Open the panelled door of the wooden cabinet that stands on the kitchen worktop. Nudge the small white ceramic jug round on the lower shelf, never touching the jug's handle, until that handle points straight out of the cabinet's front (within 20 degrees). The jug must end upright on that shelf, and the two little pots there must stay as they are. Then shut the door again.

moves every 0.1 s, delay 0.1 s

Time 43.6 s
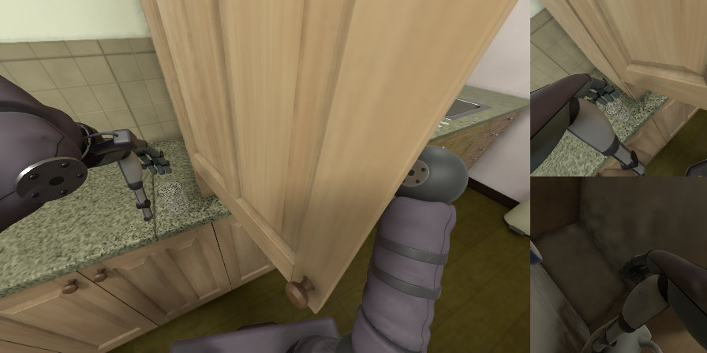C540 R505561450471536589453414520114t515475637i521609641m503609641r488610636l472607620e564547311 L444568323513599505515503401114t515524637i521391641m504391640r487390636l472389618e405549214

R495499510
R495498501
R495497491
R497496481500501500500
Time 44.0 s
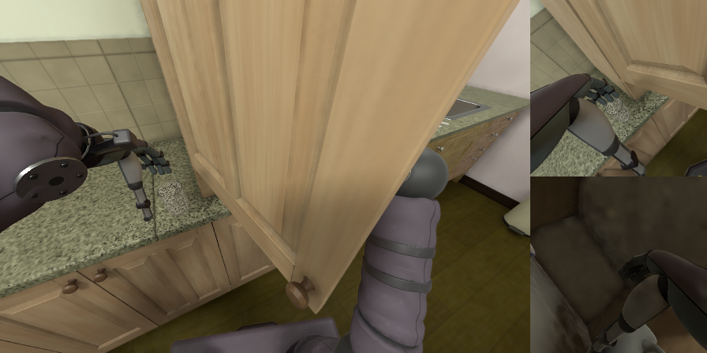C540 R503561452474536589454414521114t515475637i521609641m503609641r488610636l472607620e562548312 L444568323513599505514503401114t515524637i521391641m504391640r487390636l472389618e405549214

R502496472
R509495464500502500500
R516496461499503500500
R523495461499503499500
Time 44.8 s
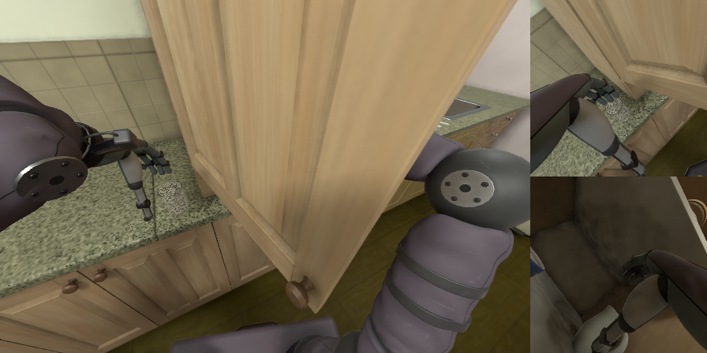C540 R515558432480537591455414525114t515475637i521609641m503609641r488610636l472607620e569537292 L444568323513599505514503401114t515524637i521391641m504391640r487390636l472389618e405549214

R520495491499502500500
hold
hold
hold
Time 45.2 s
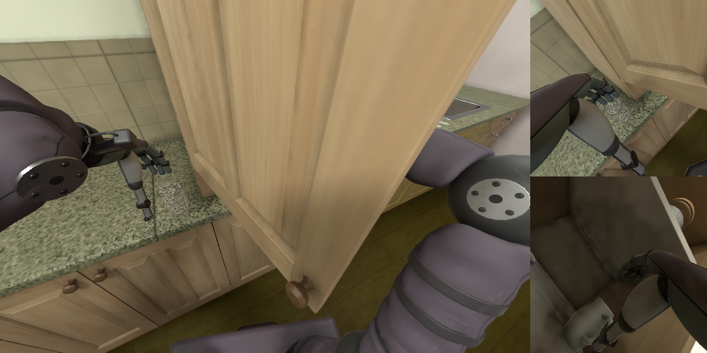C541 R520562426482538591456414527114t515475637i521609641m503609641r488610636l472607620e568541285 L443573321513599505513503401114t515524637i521391641m504391640r487390636l472389618e402554213

R501499499
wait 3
R504500496
R510501492501500500500
R520502487
R529502481502500500500 L501500498
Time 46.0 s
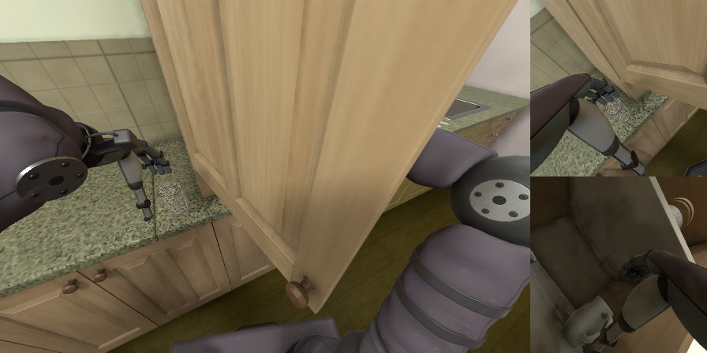C540 R521557429481538591455415526114t515475637i521609641m503609641r488610636l472607620e571536287 L444568323513599505514503401114t515524637i521391641m504391640r487390636l472389618e405549214

R538502474503499500500 L503500496
R546501469503499500500 L506502492500501501500
R551499468504499500500 L512504486500503501500
R555498470504500500500 L517507479500506502500
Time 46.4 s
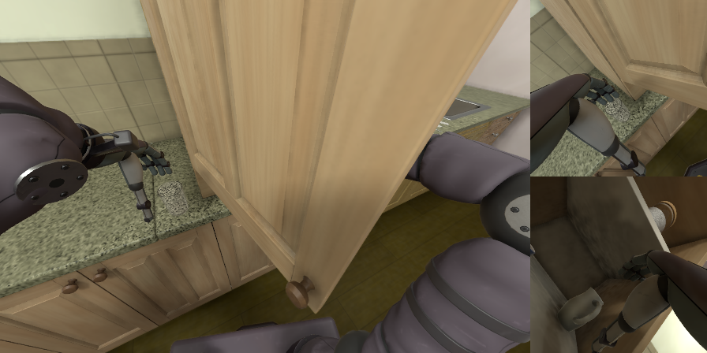C540 R535558420481534592455414523114t515475637i521609641m503609641r488610636l472607620e576534276 L445569322513599505514503401114t515524637i521391641m504391640r487390636l472389618e404549213

R558498475504500499500 L524510472500508502500
R561499481504501499500 L529513466501509503500
R563500488503501499500 L534516460501511503500e486517488
R565502494503502499500 L535518457501511503500e485519489
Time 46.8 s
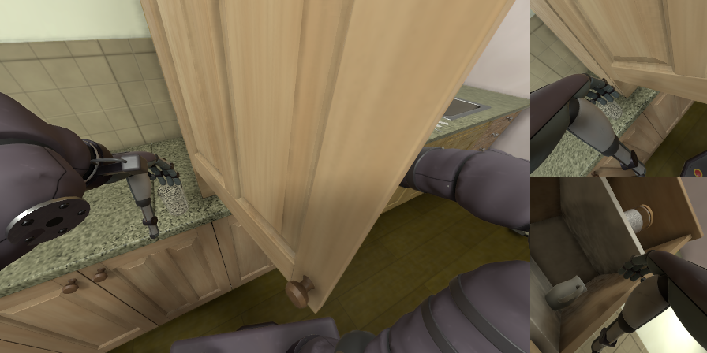C541 R554562409483530594455413520114t515475637i521609641m503609641r488610636l472607620e576539266 L451577311510599505504504400114t515524637i521391641m504391640r487390636l472389618e398558208

R566502498503502499500 L535520457501512503500e484519491
R564503500503502499500 L532520459502511503500e487517493
R559503501 L528518465502509502500e489514495
R551502501501501499500 L523515471501507502500
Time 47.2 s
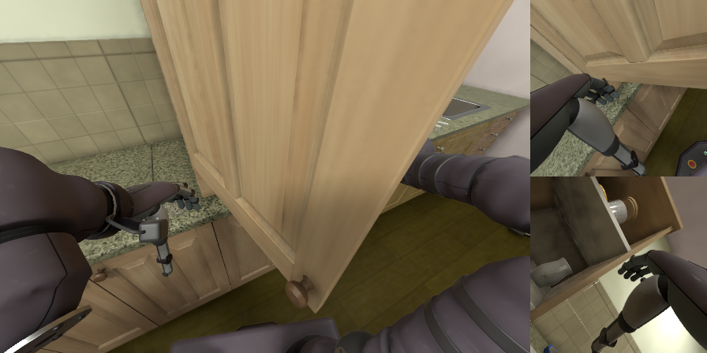C541 R573563409485528595454413518114t515475637i521609641m503609641r488610636l472607620e577540267 L461583299508600505492506400114t515524637i521391641m504391640r487390636l472389618e394563206

R539501501501501499500 L517511479501506501500
R527501500 L511508485
R514500500 L506504491
L502502496500501500500
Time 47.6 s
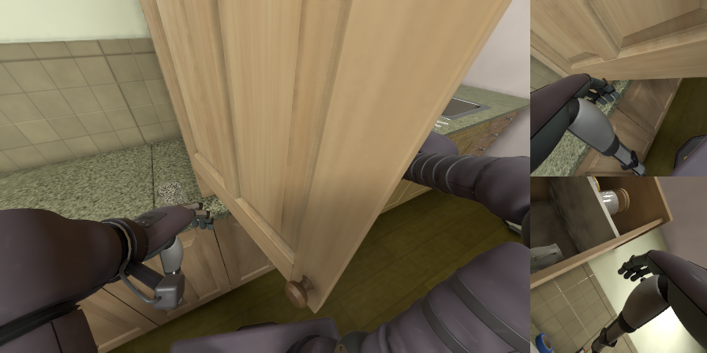C541 R588563409486527595453413517114t515475637i521609641m503609641r488610636l472607620e579541272 L468588290506600507484508402114t515524637i521391641m504391640r487390636l472389618e392567204

hold
hold
hold
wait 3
R499500500
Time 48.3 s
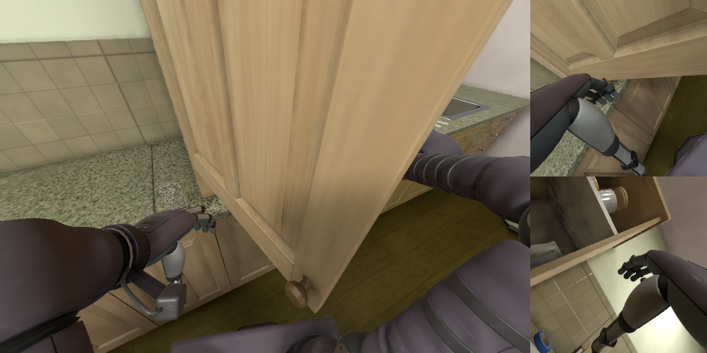C541 R589564409486526596453413517114t515475637i521609641m503609641r488610636l472607620e579542272 L468588290506600507484508402114t515524637i521391641m504391640r487390636l472389618e392567204

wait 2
L503500501
L506500504
L512500509
L516499513
L520499516500501500500
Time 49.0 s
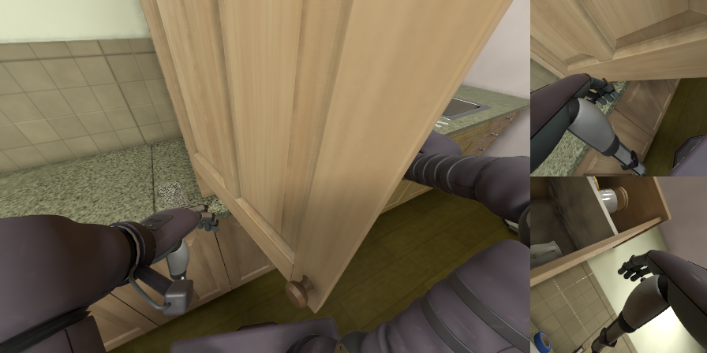C541 R589564409486526596453413517114t515475637i521609641m503609641r488610636l472607620e579542272 L470588291506600507484507402114t515524637i521391641m504391640r487390636l472389618e393565206

L523500518
L526501521500503500500
L529501525501504500500
L534501530502505500500
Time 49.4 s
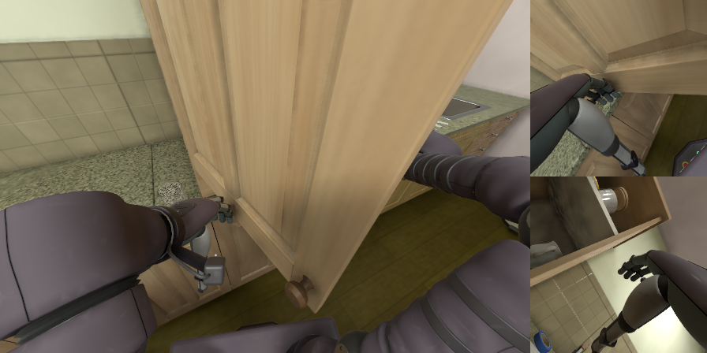C541 R589564409487526596453413517114t515475637i521609641m503609641r488610636l472607620e579542272 L477588297506600506482507402114t515524637i521391641m504391640r487390636l472389618e398557210

L538501536502505500500
L540502540502506500500i501498499
L541502543502506499500
L539503546503505499500
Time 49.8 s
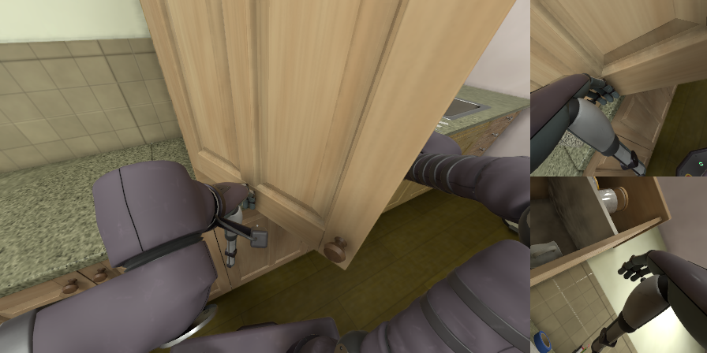C541 R589564409487526596453413517114t515475637i521609641m503609641r488610636l472607620e579542272 L489588308506600507477508403114t515524637i521391641m504391641r487390636l472389618e406548220

L537503548503504499500
L534503550503504500500
L530503552503503500500i500500501
L525503554503502500500
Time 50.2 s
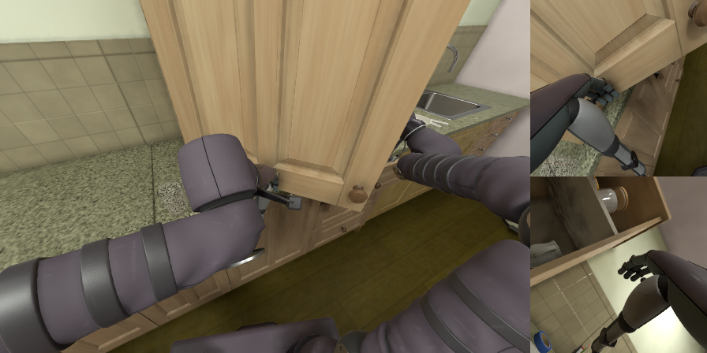C541 R589564409487526596453413517114t515475637i521609641m503609641r488610636l472607620e579542272 L502589324506599509472511405114t515525637i521390640m504391641r487390636l472389618e417539234

L520504556503502500500
L515503557503501500500
L510503557503501500500
L504502554503500500500
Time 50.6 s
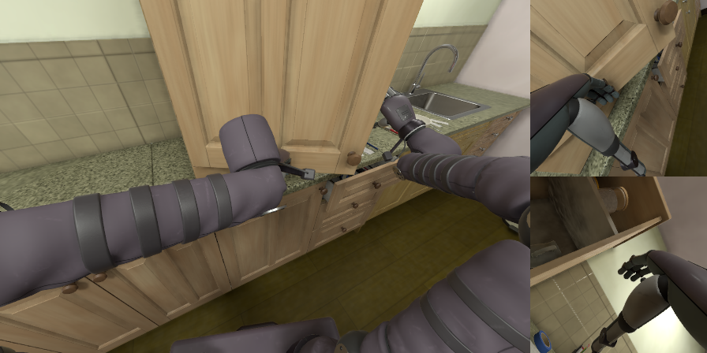C541 R589564409487526596453413517114t515475637i521609641m503609641r488610636l472607620e579542272 L510591345506599512469513406114t515525637i521390641m504391641r487390636l472389618e430536252

L499502551503500500500
L496502544503499500500
L493501539
L493501531502499501500
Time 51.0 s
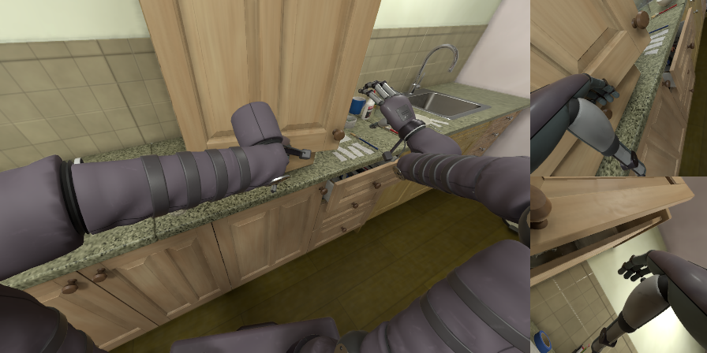C541 R589564409487526595453413517114t515475637i521609641m503609641r488610636l472607620e579542271 L511592362505599515469515406114t515525637i521390641m504391640r487390636l472389618e435536262

L493499526
L493500520
L494500515501499500500
L495500511
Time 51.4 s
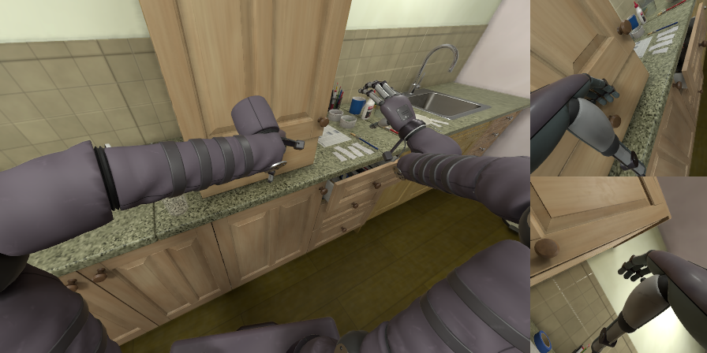C541 R589564409486526595453413517114t515475637i521609641m503609641r488610636l472607620e579541271 L509592370504599516470516406114t515525637i521390641m504391640r487390636l472389618e436537266

L496499507
hold
hold
hold
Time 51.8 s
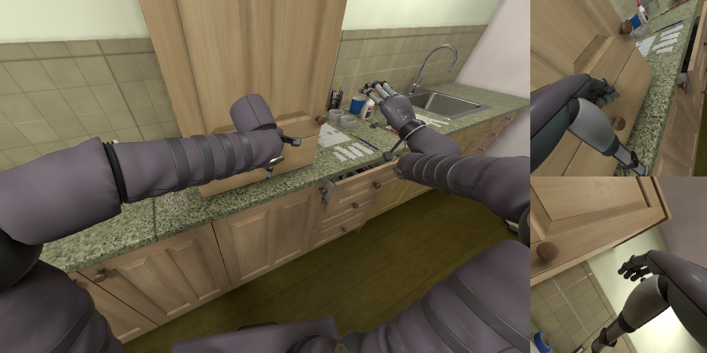C540 R589559413485526595453413517114t515475637i521609641m503609641r488610636l472607620e581536275 L508587376504599516472517406114t515525637i521390641m504391640r487390636l472389618e439532269

hold
L501499495
L503499490501500500500
L506497480
L508495471
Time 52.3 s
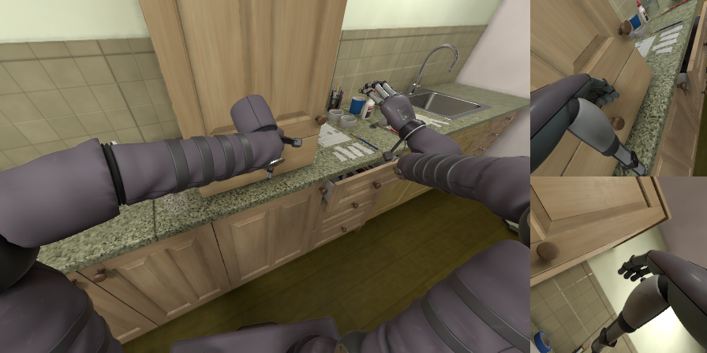C540 R589559413485526595453413517114t515475637i521609641m503609641r488610636l472607620e581536275 L509587374504598517472517406114t515525637i521390641m504391640r487390636l472389618e439532268

L511491460
L511489453
L511487451
L509487454
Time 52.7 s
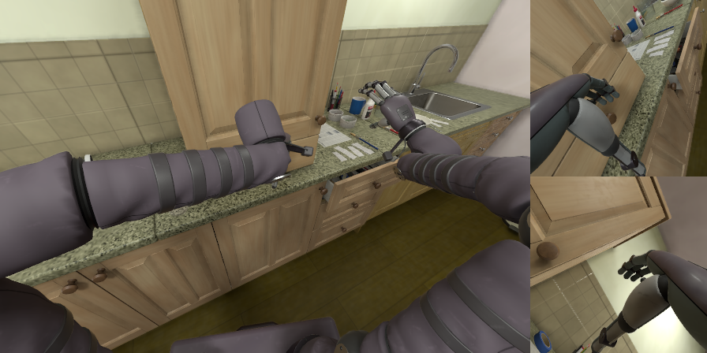C540 R589559413485526595453413517114t515475637i521609641m503609641r488610636l472607620e581536275 L513584362504598517472518406114t515525637i521390641m504391640r487390636l472389618e437531262

L507489463
L504492474
L502494485
hold
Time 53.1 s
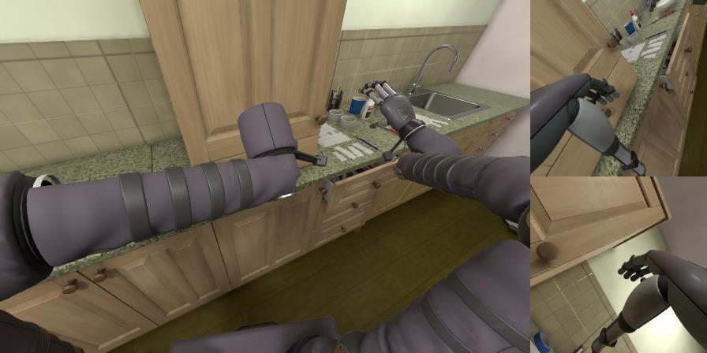C541 R589564409486526595453413517114t515475637i521609641m503609641r488610636l472607620e579542272 L514586348504598517470518406114t515525637i521390641m504391640r487390636l472389618e431535254

hold
hold
hold
hold
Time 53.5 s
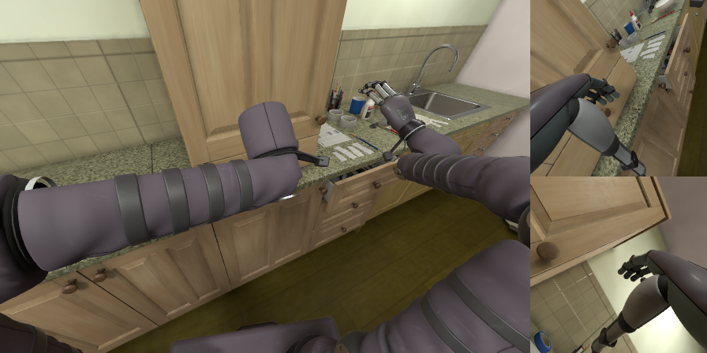C541 R589564409486526595453413517114t515475637i521609641m503609641r488610636l472607620e579542272 L515586347504598517470518406114t515525637i521390641m504391640r487390636l472389618e431535253

hold
hold
hold
hold
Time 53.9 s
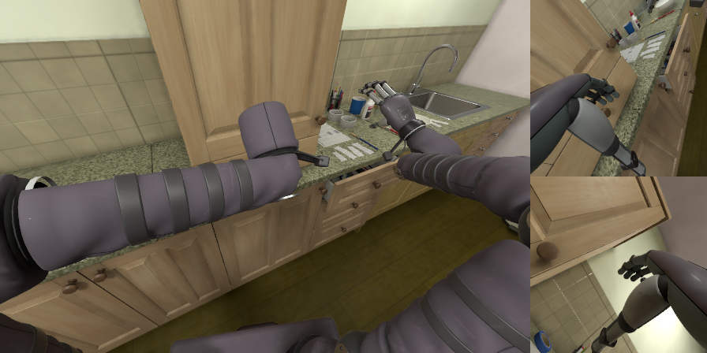C541 R589564409486526595453413517114t515475637i521609641m503609641r488610636l472607620e579542272 L515586347504598517470517406114t515525637i521390641m504391640r487390636l472389618e431535253

hold
hold
hold
hold
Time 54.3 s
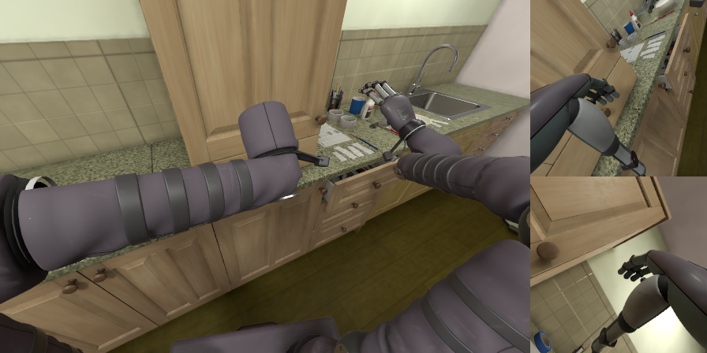C541 R589564409486526595453413517114t515475637i521609641m503609641r488610636l472607620e579542272 L515586347504598517470517406114t515525637i521390641m504391640r487390636l472389618e431535253

done
